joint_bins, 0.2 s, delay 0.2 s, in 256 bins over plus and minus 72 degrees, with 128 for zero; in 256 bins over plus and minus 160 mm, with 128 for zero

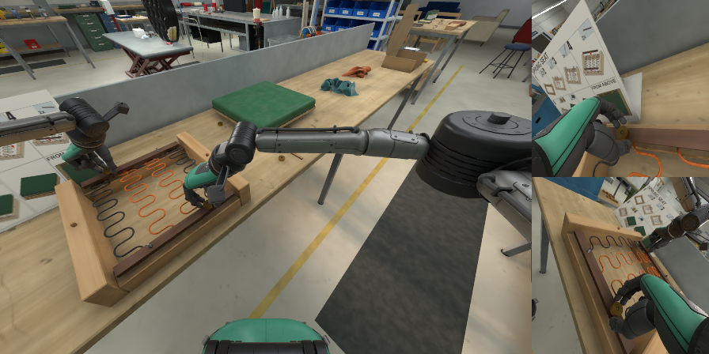R joints 95 17 -95 99 83 -46 2, 419 151 83, 1 2 -100, 16 99 2, 28, tips 15 25 125, 24 69 125, 7 68 126, -10 40 65, -22 40 59. L joints 111 66 -115 89 57 -84 104, 546 492 82, 0 3 -100, -24 -97 -3, 28, tips 15 -25 125, 23 -68 125, 6 -68 126, -10 -41 65, -22 -39 59. Torso joints 216. Base. Head 0 38. Camera 154 0 465, 68 0 -73, 0 -100 0

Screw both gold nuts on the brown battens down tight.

124 118 134 109 143 106 87 76 128 128 128 128 128 128 128 128 128 128 128 128 128 128 128 124 117 129 109 139 117 145 74 128 128 128 128 128 128 128 128 128 128 128 128 128 128 128 128 128 128 128 128 128
